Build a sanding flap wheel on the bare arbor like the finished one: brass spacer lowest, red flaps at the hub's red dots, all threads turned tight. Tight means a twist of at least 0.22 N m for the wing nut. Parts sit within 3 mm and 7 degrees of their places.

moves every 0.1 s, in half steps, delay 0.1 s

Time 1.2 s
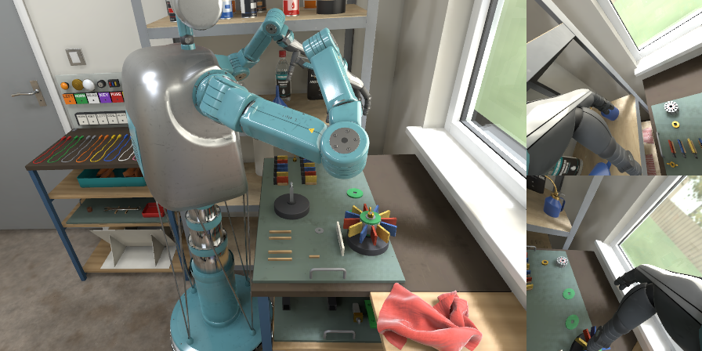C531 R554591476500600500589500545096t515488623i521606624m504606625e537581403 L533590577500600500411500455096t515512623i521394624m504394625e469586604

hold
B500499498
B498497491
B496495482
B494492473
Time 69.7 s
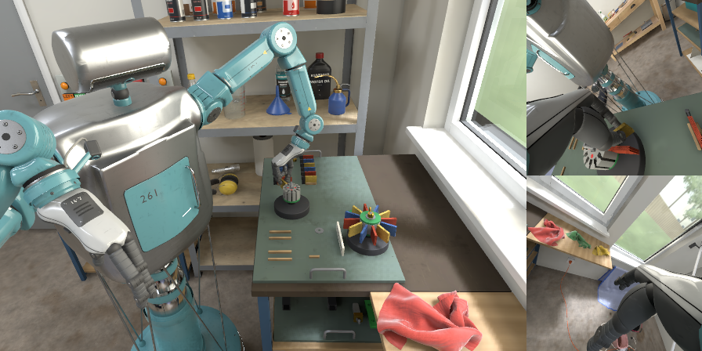C531 R444591336500600500581500441096t515488623i521606624m504606625e380588314 L509661503499600499588501548002t515466624i516442626m507455563e509548522

Lm500503505
L500498500m500501507
L500492500
L500486500
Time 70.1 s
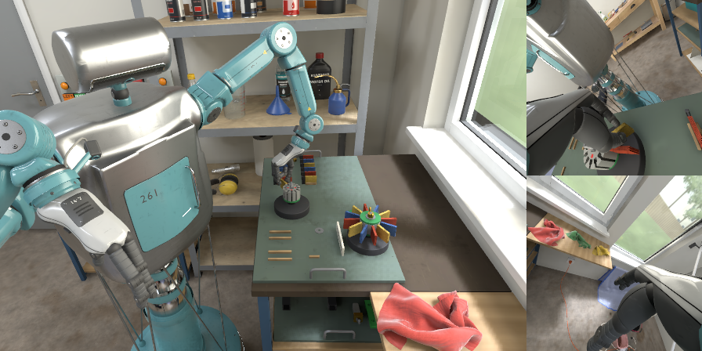C531 R444591336500600500581500441096t515488623i521606624m504606625e380588314 L509661503499600499588501548004t515467624i515438625m507458569e509548522

L500478500m499500502
L499472503m499500502
L505470511500510500500m500499502
L511476524500524500500m500499501
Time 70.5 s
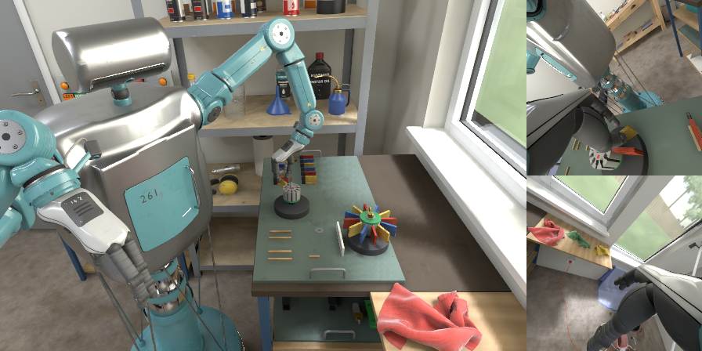C531 R444591336500600500581500441096t515488623i521606624m504606625e380588314 L509656504499600499588501548005t515468624i515438626m506457573e507544522

L521492541501544502500
L531508559501562502500e523514480
L540518577500578500500e527522479
L545522588499588498500e523522484
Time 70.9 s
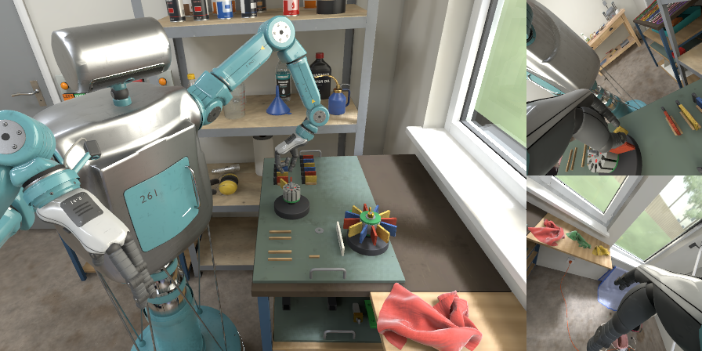C531 R444591336500600500581500441096t515488623i521606624m504606625e380588314 L514654512498600500598502519005t515468624i515438626m506456574e509544519

L546524592501594497500e520520486
L545524595502596499500e517516486
L547522594502596499500e514514488
L549522593502596499500e509510492
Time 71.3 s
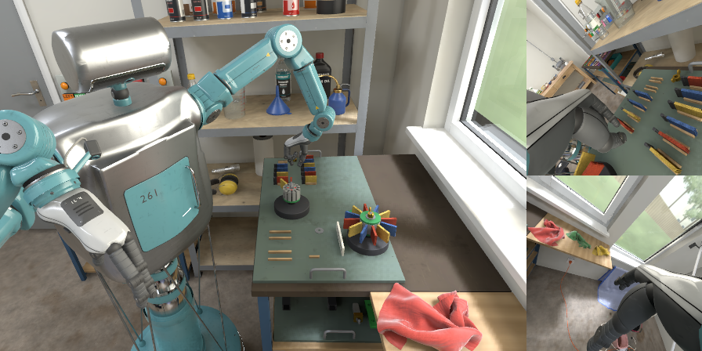C531 R444591336500600500581500441096t515488623i521606624m504606625e380588314 L524659531499600500588501453005t515468624i515438626m506456574e513549516

L549524593501596497500e506510498
L546524592499594498500e506510498
L541520586499586498500
L536518570501574497500
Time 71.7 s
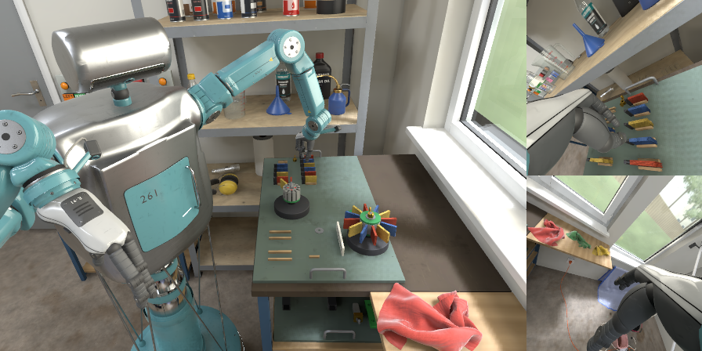C531 R444591336500600500581500441096t515488623i521606624m504606625e380588314 L534664551499600500537501407005t515468624i515438626m506456574e514551516

L523520547499552498500
L512522528499530498500
L507514514500514500500
L503506505
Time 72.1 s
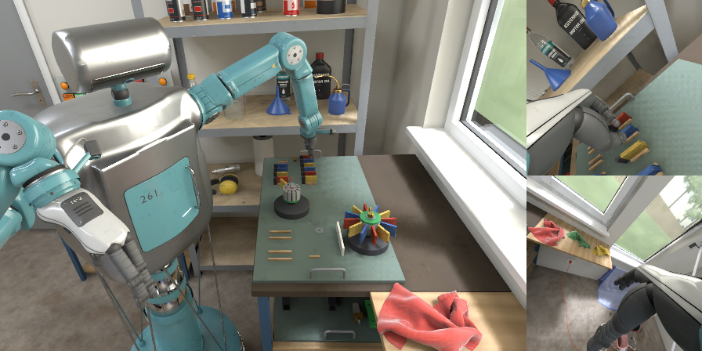C531 R444591336500600500581500441096t515488623i521606624m504606625e380588314 L540668562499600500497500400005t515468624i515438626m506456574e516555517

hold
L500500500501500497500
hold
hold
